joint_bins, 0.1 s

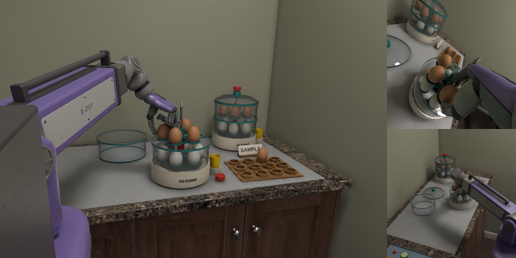R joints 27 100 46 -34 -85 67, 517 -350 172, 1 0 -100, -9 -100 0, 37, tips 16 17 122, 24 70 123, 6 70 123, -8 29 65, -17 31 57. Torso joints 698. Base. Camera -388 -167 440, 92 -29 -27, -29 -96 3

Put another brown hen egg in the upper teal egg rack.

128 128 128 128 128 128 111 128 127 128 128 129 128 128 129 128 128 128 127 128 128 128 128 128 128 128
